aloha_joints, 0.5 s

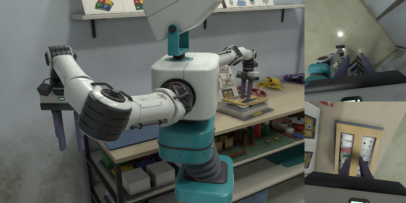R joints 81 125 -124 24 -48 83 23, -201 -772 83, 4 6 -100, -77 64 1, 30. L joints 141 74 -116 122 -66 102 145, 331 329 255, 0 0 -100, 99 12 0, 44. Torso joints 393. Base. Camera -105 1020 634, 25 -92 -31, -97 -25 -4
[2.452, 1.292, -2.019, 2.136, -1.157, 1.789, 2.532, 0.35, 1.408, 2.175, -2.158, 0.413, -0.843, 1.456, 0.406, 0.24, 0.393, 0.000, 0.000, 0.000]

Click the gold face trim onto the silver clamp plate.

[2.452, 1.293, -2.019, 2.136, -1.158, 1.789, 2.532, 0.35, 1.456, 2.166, -2.189, 0.393, -0.857, 1.444, 0.399, 0.00, 0.393, 0.000, 0.000, 0.000]
